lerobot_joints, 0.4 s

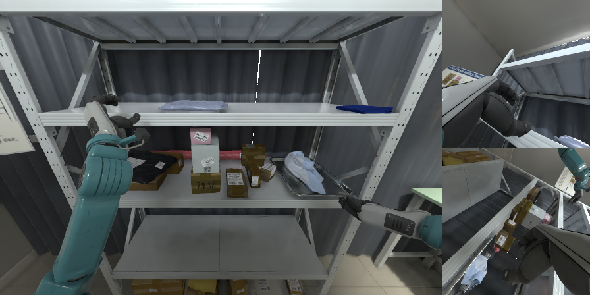R joints 14 23 36 125 67 -77 -105, 486 -398 112, 93 -25 -26, 26 97 0, 32, tips 15 14 125, 15 79 125, 7 43 74. L joints 48 15 -16 123 139 62 -91, 559 267 371, 99 -6 9, 1 -76 -65, 48, tips 15 -16 124, 21 -78 125, 4 -79 125. Torso joints 378. Base. Head 0 22. Camera 138 0 423, 93 0 -37, 0 -100 0
{"right_j1.pos": 14.2, "right_j2.pos": 23.1, "right_j3.pos": 35.7, "right_j4.pos": 125.1, "right_j5.pos": 67.1, "right_j6.pos": -76.9, "right_j7.pos": -105.2, "right_grip.pos": 33, "right_thumb_x.pos": 14.7, "right_thumb_y.pos": 14.2, "right_thumb_z.pos": 124.7, "right_index_x.pos": 15.3, "right_index_y.pos": 78.9, "right_index_z.pos": 125.3, "right_middle_x.pos": 6.6, "right_middle_y.pos": 43.2, "right_middle_z.pos": 73.7, "left_j1.pos": 47.6, "left_j2.pos": 15.0, "left_j3.pos": -16.4, "left_j4.pos": 123.5, "left_j5.pos": 138.9, "left_j6.pos": 62.0, "left_j7.pos": -91.3, "left_grip.pos": 50, "left_thumb_x.pos": 15.0, "left_thumb_y.pos": -15.7, "left_thumb_z.pos": 124.5, "left_index_x.pos": 20.9, "left_index_y.pos": -78.1, "left_index_z.pos": 125.4, "left_middle_x.pos": 4.0, "left_middle_y.pos": -78.8, "left_middle_z.pos": 125.1, "t1.pos": 378.5, "forward.pos": 0.0, "left.pos": 0.0, "turn_left.pos": 0.0, "pan.pos": 0.1, "tilt.pos": 21.7}

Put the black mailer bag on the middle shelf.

{"right_j1.pos": 14.1, "right_j2.pos": 23.0, "right_j3.pos": 35.6, "right_j4.pos": 125.1, "right_j5.pos": 67.0, "right_j6.pos": -76.8, "right_j7.pos": -105.3, "right_grip.pos": 33, "right_thumb_x.pos": 14.8, "right_thumb_y.pos": 14.2, "right_thumb_z.pos": 124.7, "right_index_x.pos": 15.3, "right_index_y.pos": 79.1, "right_index_z.pos": 125.3, "right_middle_x.pos": 6.6, "right_middle_y.pos": 43.2, "right_middle_z.pos": 73.9, "left_j1.pos": 26.4, "left_j2.pos": 12.3, "left_j3.pos": -2.1, "left_j4.pos": 126.4, "left_j5.pos": 121.7, "left_j6.pos": 40.4, "left_j7.pos": -49.6, "left_grip.pos": 52, "left_thumb_x.pos": 14.6, "left_thumb_y.pos": -13.9, "left_thumb_z.pos": 124.4, "left_index_x.pos": 20.7, "left_index_y.pos": -79.2, "left_index_z.pos": 125.4, "left_middle_x.pos": 4.0, "left_middle_y.pos": -79.8, "left_middle_z.pos": 125.0, "t1.pos": 379.0, "forward.pos": 0.0, "left.pos": 0.0, "turn_left.pos": 0.0, "pan.pos": 0.0, "tilt.pos": 21.8}
